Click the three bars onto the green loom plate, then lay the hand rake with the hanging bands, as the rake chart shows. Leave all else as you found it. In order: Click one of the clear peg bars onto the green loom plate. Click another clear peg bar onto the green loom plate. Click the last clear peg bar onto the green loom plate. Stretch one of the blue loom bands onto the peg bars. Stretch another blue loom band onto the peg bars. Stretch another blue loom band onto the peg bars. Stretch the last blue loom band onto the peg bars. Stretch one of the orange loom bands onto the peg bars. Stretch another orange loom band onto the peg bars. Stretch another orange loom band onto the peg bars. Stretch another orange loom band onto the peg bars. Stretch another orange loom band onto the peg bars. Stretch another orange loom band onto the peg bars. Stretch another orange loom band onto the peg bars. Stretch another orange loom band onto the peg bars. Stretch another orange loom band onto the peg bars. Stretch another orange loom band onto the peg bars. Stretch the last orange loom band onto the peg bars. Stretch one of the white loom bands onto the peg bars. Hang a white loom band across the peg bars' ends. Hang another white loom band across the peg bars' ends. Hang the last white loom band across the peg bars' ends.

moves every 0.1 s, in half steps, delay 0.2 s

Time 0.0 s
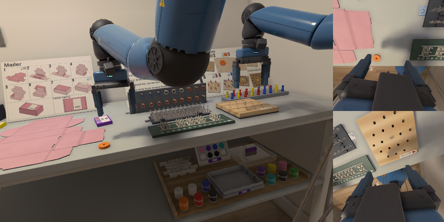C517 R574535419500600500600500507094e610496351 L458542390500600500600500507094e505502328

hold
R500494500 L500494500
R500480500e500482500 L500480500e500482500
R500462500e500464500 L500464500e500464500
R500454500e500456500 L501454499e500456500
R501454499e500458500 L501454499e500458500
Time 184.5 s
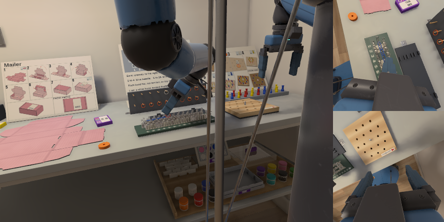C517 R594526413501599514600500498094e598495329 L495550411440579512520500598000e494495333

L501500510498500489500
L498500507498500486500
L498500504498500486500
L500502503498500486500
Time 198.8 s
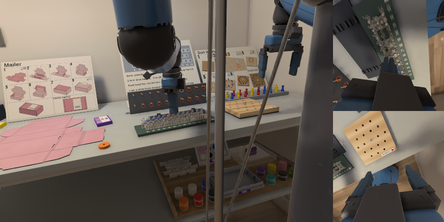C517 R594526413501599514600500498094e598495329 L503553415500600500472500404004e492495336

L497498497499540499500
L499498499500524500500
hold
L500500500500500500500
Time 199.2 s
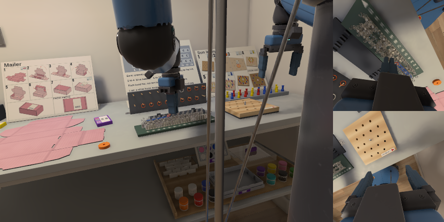C517 R594526413501599514600500498094e598495329 L502552415500600500441500419004e492495336

L500500500
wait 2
L500494500
L500488500501494499500
L500490500509476498500
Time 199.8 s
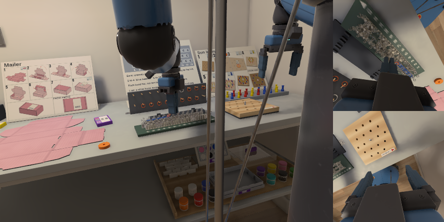C517 R594526413501599514600500498094e598495329 L503552415500600500440500420004e492495336

L501498499514456495500
L501500501520442492500
L500500503522436488500
L499498501523434484500
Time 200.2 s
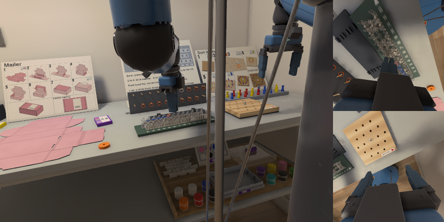C517 R594526413501599514600500498094e598495329 L503551415502600508461508408004e492495332

L499498501522434483500
L497498503521436478500
L496498501521436475500
L496496501521436473500
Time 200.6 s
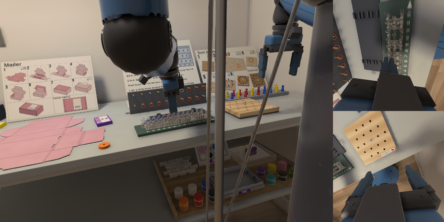C517 R594526413501599514600500498094e598495329 L502551416506596527513526404004e490495322

L494496500518438470500
L492496500518438467500
L493498498518440464500
L492496497517442460500
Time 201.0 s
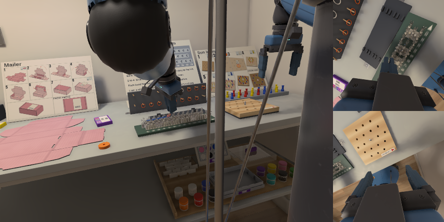C517 R594526413501599514600500498094e598495329 L501550416509589544561530427004e490494311

L489496497517446460500
L490498495516450461500
L493500495513458464500
L494504497508476476500
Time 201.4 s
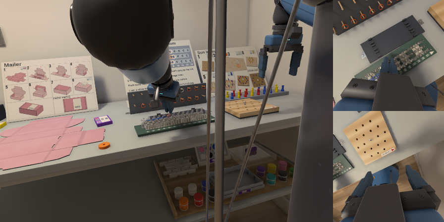C517 R594526413501599514600500498094e598495329 L499550415512579560593512464004e490492302

L499510499503490492500
L500512500
L500512500
hold
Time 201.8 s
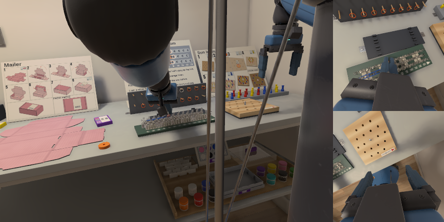C517 R594526413501599514600500498094e598495329 L498551415513574566598500481004e491491298

hold
L499498499
L499486501
L499480501
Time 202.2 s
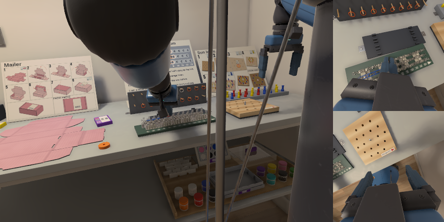C517 R594526413501599514600500498094e598495329 L498552415513574566598500480004e491491298

L500478500
L499488499
L500496500
hold
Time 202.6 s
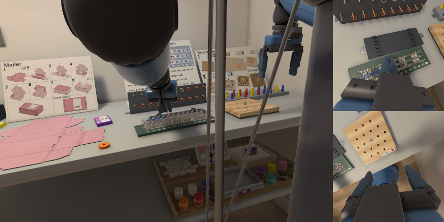C517 R594526413501599514600500498094e598495329 L498548415513574565598500480004e491491297

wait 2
L503482503501502501495
L508464509500504506500
L526462528497510514500
L542470548495518524500
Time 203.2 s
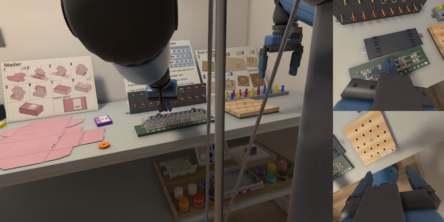C517 R594526413501599514600500498094e598495329 L499547415513574566598501480004e491491297

L551476562493524528500
L557480567493526531500
L560480568492526532500
L560480565490526531500
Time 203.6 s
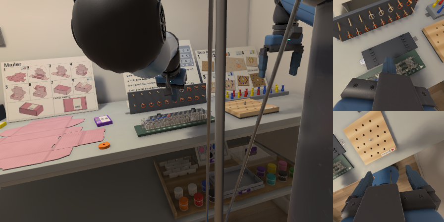C517 R594526413501599514600500498094e598495329 L507540424509578562593515467000e488494309

L558480563490528531500
L557480565489528529500
L557480565488528528500
L557480565488530528500
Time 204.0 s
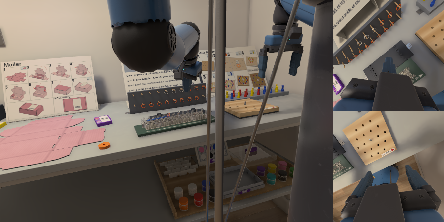C517 R594526413501599514600500498094e598495329 L520535439501583556578534448000e493495331

L557480565488530528500
L557480565488528528500
L557480562486528526500
L554482562486530523512
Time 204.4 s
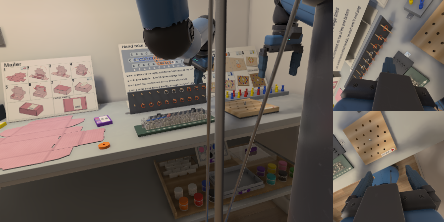C517 R594526413501599514600500498094e598495329 L533531453494587548556543429000e503490353

L548490561488528522500
L539500554488522519500
L522512539492514512500
L506526527496508504500
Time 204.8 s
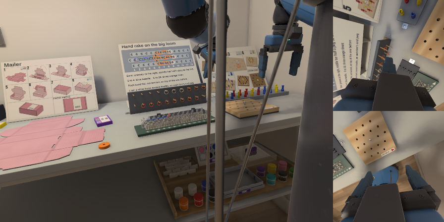C517 R594526413501599514600500498094e598495329 L544528466487590542533544417000e516479372

L496532517
L492530512501500499500
L495518507
hold
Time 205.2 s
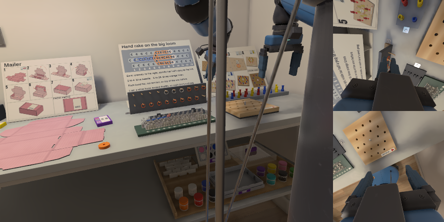C517 R594526413501599514600500498094e598495329 L548533474483591539521541411012e520470381

hold
hold
hold
L498510504
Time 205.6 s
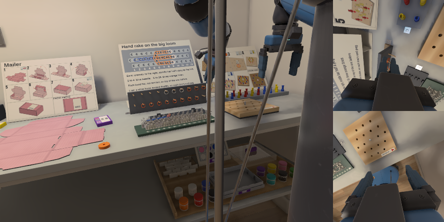C517 R594526413501599514600500498094e598495329 L547535475484591539521542412012e520470382

L500518508
L500520511
L498518510
L498514507
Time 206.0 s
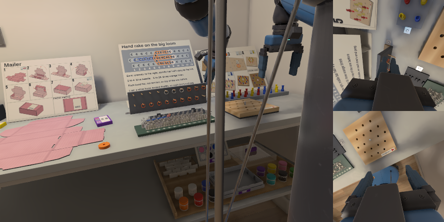C517 R594526413501599514600500498094e598495329 L547538476484591539521542412012e521468384

L498508504
L497506500
L496506501
hold
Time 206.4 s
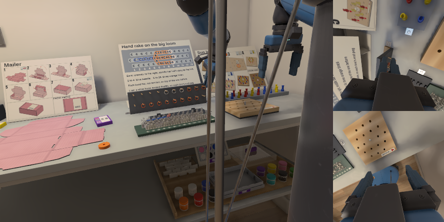C517 R594526413501599514600500498094e598495329 L547541478484591539521542412012e522465386

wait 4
L493506498
hold
hold
L493506495499500501497
hold
hold
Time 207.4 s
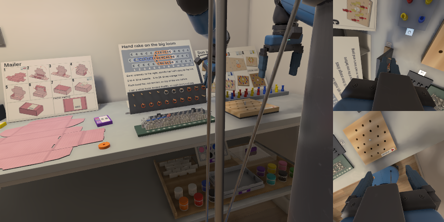C517 R594526413501599514600500498094e598495329 L547542478484590540521543412012e522465387

hold
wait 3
L494504497499500501496
hold
hold
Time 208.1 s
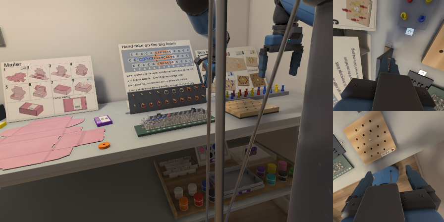C517 R594526413501599514600500498094e598495329 L547542478484590540521542412009e522465387

hold
hold
L500500497500498500497
hold
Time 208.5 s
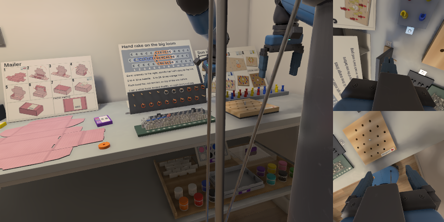C517 R594526413501599514600500498094e598495329 L546542478483590539520542412001e522465387

hold
hold
hold
L500498500
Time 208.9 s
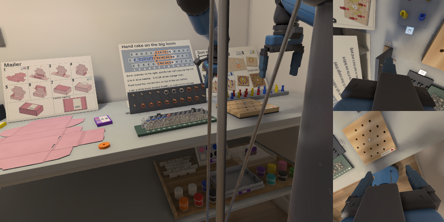C517 R594526413500599514600500498094e598495329 L546543478483590539521542412000e522465387

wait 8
L497500500500500500500
hold
hold
hold
L497500500500500500512
hold
hold
hold
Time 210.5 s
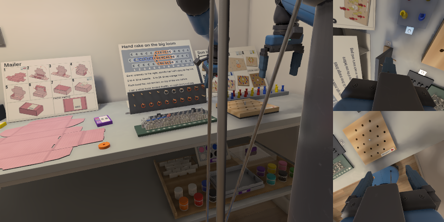C517 R594526413500599514600500498094e598495329 L546543478484590540520542412000e521465387

hold
hold
hold
hold
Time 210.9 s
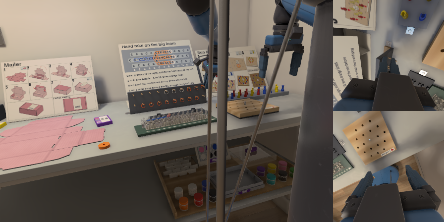C517 R594526413500599514600500498094e598495329 L546542478484590540520543412011e521465387

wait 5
L499500496500498500497
hold
hold
hold
hold
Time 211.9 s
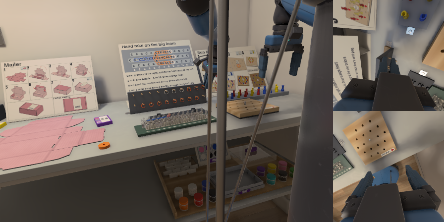C517 R594526413500599514600500498094e598495329 L546542478484590540521543412011e521465386

hold
L499498499497500500497
hold
hold
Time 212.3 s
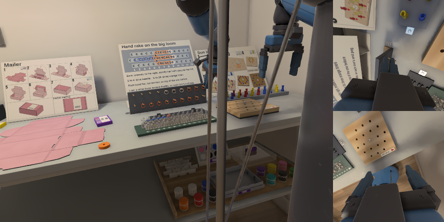C517 R594526413500599514600500498094e598495329 L546543478484590540521543412002e521466386

hold
L497500500500500500500
hold
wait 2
L497500500500500500511
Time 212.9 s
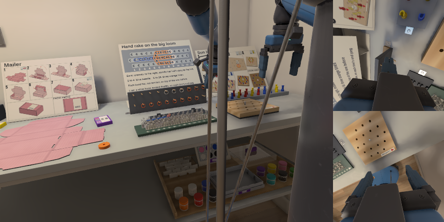C517 R594526413500599514600500498094e598495329 L546543478484591539521542412000e521465387

hold
hold
hold
hold
